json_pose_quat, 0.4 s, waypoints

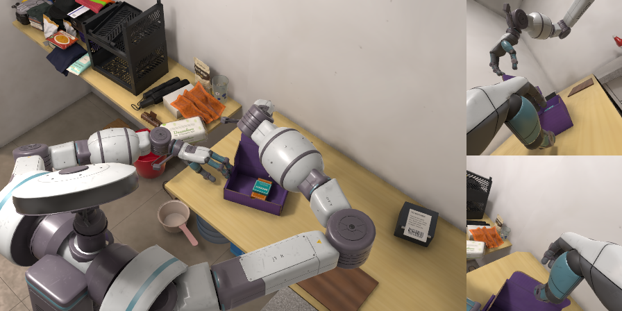R 751 -29 1196, 20 6 -98, 94 26 21, 53, tips 21 22 153, 30 95 155, 6 95 155. L 644 63 968, 19 -68 -71, -19 68 -71, 60, tips 22 -18 153, 30 -98 155, 6 -98 154. Base. Camera -294 -599 2486, 53 34 -77, 57 -82 3
{"right": {"position": [0.751, -0.029, 1.196], "rotation": [0.061, 0.604, 0.790, 0.085], "gripper": 0.053, "thumb": [0.021, 0.022, 0.153], "index": [0.030, 0.095, 0.155], "middle": [0.006, 0.095, 0.155]}, "left": {"position": [0.644, 0.063, 0.968], "rotation": [0.052, -0.128, 0.914, -0.380], "gripper": 0.060, "thumb": [0.022, -0.018, 0.153], "index": [0.030, -0.098, 0.155], "middle": [0.006, -0.098, 0.154]}, "base": [0.000, 0.000, 0.000]}

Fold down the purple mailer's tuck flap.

{"right": {"position": [0.751, -0.031, 1.166], "rotation": [0.060, 0.604, 0.790, 0.084], "gripper": 0.038, "thumb": [0.021, 0.030, 0.153], "index": [0.030, 0.086, 0.155], "middle": [0.006, 0.086, 0.155]}, "left": {"position": [0.641, 0.065, 0.959], "rotation": [0.050, -0.129, 0.915, -0.380], "gripper": 0.061, "thumb": [0.021, -0.018, 0.153], "index": [0.030, -0.098, 0.154]}}
